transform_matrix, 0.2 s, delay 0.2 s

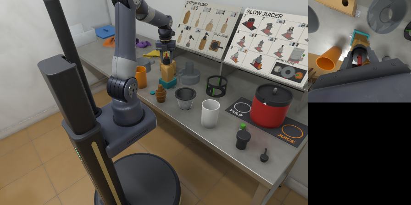R 451 125 173, 0 0 -100, 56 -83 0, 44. Base. Camera -293 -681 727, 48 62 -62, 75 -66 -9
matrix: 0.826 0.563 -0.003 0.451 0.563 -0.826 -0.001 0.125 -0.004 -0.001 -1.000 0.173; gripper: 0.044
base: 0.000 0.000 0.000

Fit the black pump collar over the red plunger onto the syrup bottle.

matrix: 0.831 0.557 -0.009 0.451 0.557 -0.831 0.001 0.126 -0.007 -0.006 -1.000 0.172; gripper: 0.059
